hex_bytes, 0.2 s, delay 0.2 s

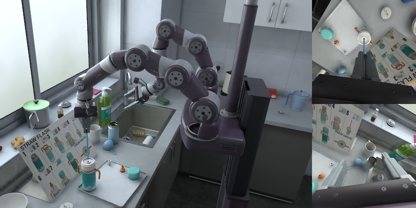R -115 654 1404, -77 62 17, -12 -41 90, 81. L -271 656 1094, 0 100 0, -97 0 -25, 5. Base. Camera 995, 3 42 91, 100 -6 0

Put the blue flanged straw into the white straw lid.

8008008008008008002218017FC866800800800FFF800800800
